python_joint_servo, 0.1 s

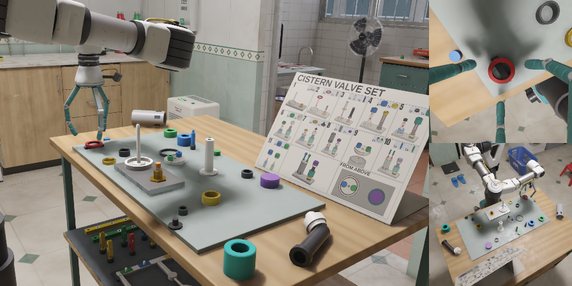R joints 79 10 -88 99 -102 92 65, 387 115 861, -1 0 -100, -92 -39 1, 88, tips 0 -50 199, 43 25 200, -44 25 200. Torso joints 344. Base. Camera -204 -1025 1240, 66 68 -31, 72 -69 3
arm.servo_j([1.388, 0.180, -1.529, 1.724, -1.787, 1.611, 1.140])
arm.gripper.move(0.088)
arm.move_thumb(0.000, -0.050, 0.199)
arm.move_index(0.043, 0.025, 0.200)
arm.move_middle(-0.044, 0.025, 0.200)
torso.move(0.344)
base.move(0.000, 0.000, 0.000)

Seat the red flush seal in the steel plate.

arm.servo_j([1.378, 0.185, -1.536, 1.726, -1.800, 1.598, 1.138])
arm.move_thumb(0.000, -0.051, 0.199)
arm.move_index(0.043, 0.025, 0.199)
arm.move_middle(-0.044, 0.025, 0.199)
